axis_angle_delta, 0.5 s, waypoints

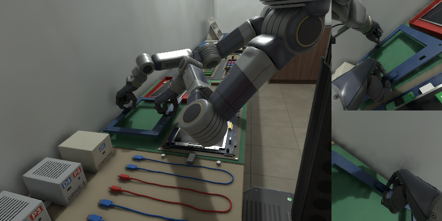R 683 33 35, 0 0 -100, 100 1 0, 4, tips 18 33 107, 18 59 108, 6 44 65, -10 41 58, -21 41 53. L 480 62 35, 0 0 -100, -100 -1 0, 4, tips 18 -33 107, 18 -59 108, 6 -44 66, -9 -40 58, -21 -40 53. Base. Camera 172 821 444, 34 -84 -42, -94 -33 -10

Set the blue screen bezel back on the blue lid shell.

right position: -3.5 -2.4 2.3; rotation: -0.23 0.64 -0.73 0.1; gripper: 0.0; thumb: 0.2 1.7 -0.9; index: 0.4 -1.6 -1.0; middle: 0.0 0.1 -0.3; ring: 0.0 0.0 -0.1; little: 0.0 0.1 -0.1
left position: -3.5 -2.3 2.2; gripper: 0.0; thumb: 0.2 -1.6 -0.9; index: 0.3 1.5 -1.0; middle: 0.0 -0.1 -0.3; ring: -0.1 -0.2 -0.2; little: 0.0 -0.1 -0.1
base: 0.0 0.0 0.0
